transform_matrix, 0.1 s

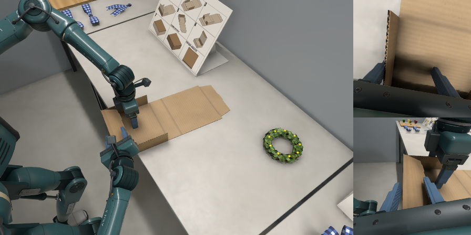R 404 -31 897, 19 92 -33, 95 -9 31, 49. L 488 42 867, 1 4 -100, -11 -99 -5, 88. Base. Camera 338 -531 1616, 31 51 -80, 86 -52 1
right matrix: -0.259 0.947 0.193 0.404 0.372 -0.087 0.924 -0.031 0.892 0.311 -0.329 0.897; gripper: 0.049
left matrix: 0.994 -0.110 0.012 0.488 -0.111 -0.993 0.045 0.042 0.007 -0.046 -0.999 0.867; gripper: 0.088
base: 0.000 0.000 0.000

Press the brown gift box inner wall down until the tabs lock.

right matrix: -0.249 0.949 0.195 0.405 0.377 -0.090 0.922 -0.031 0.892 0.303 -0.335 0.894; gripper: 0.048
left matrix: 0.994 -0.111 0.008 0.487 -0.111 -0.991 0.068 0.042 0.001 -0.069 -0.998 0.859
